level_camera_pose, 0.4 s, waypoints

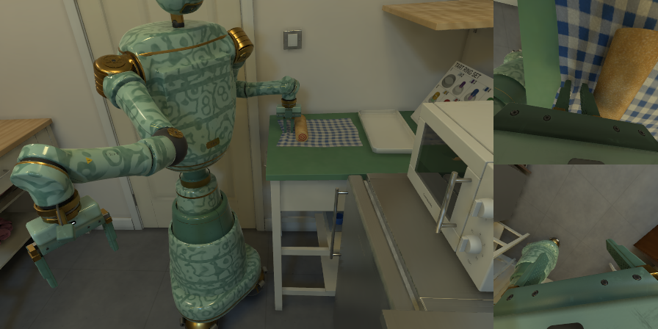R -350 462 455, 0 100 0, -70 0 -72, 110. L 154 644 1405, -1 100 0, 99 1 -13, 19. Base. Camera 1478, -3 50 86, 100 7 0
R413615364500600500430500428110 L538661601499600500599501487019 B500500500

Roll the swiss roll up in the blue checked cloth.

L539662601499600500599501488011
